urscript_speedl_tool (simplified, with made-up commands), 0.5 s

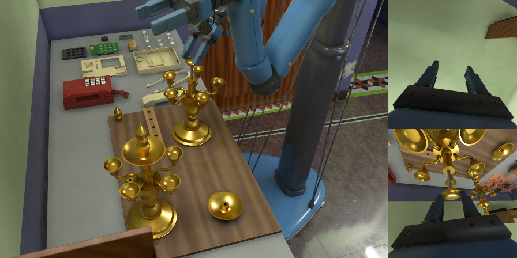R -7 618 1039, -46 76 -47, 71 0 -70, 43. L -89 337 717, -85 17 -50, 51 0 -86, 64. Base. Camera 955, 0 66 75, 100 0 0

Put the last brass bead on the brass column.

right: speedl(in_tool([0.045, -0.001, 0.052, 0.00, 0.00, 0.00]), a=5)
right: rq_move(166)
left: speedl(in_tool([0.000, 0.000, 0.000, 0.00, 0.00, 0.00]), a=5)
left: rq_move(81)
set_base([0.000, 0.000, 0.000])
